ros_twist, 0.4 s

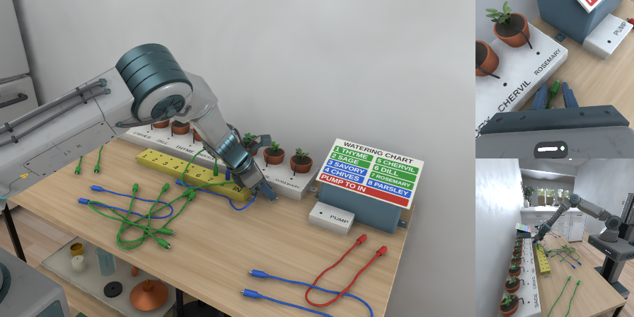R 714 -252 23, 46 -43 -77, -69 -72 -1, 29. Base. Camera -76 -588 625, 75 42 -51, 51 -86 4

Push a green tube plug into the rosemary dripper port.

twist: {linear: {x: 0.002, y: -0.002, z: -0.015}, angular: {x: 0.00, y: 0.01, z: 0.01}}
gripper: {position: 0.029}
cmd_vel: {linear: {x: 0.000, y: 0.000}, angular: {z: 0.000}}
